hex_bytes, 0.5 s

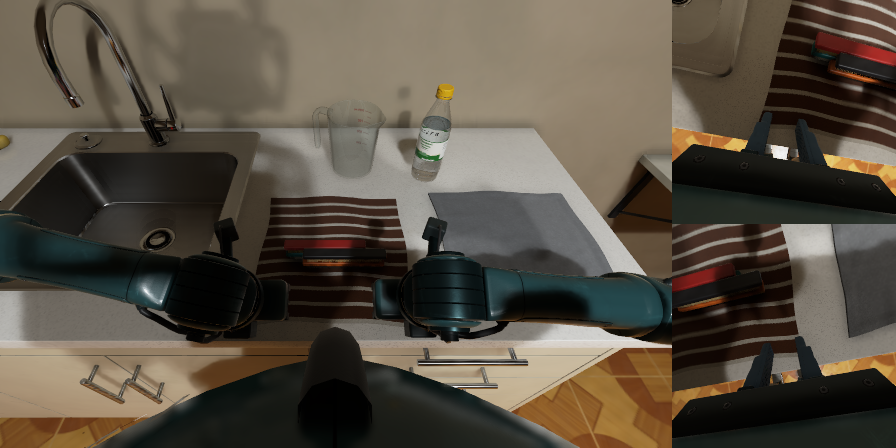R 103 451 240, 0 91 42, 100 0 1, 32. L -117 451 238, 0 91 42, 100 0 -1, 34. Base. Head 0 48. Camera 1407, 0 74 67, 100 0 0

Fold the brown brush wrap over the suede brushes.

7767D68AD800800800B5C7BF7CF8D4800800800B10800800800800800
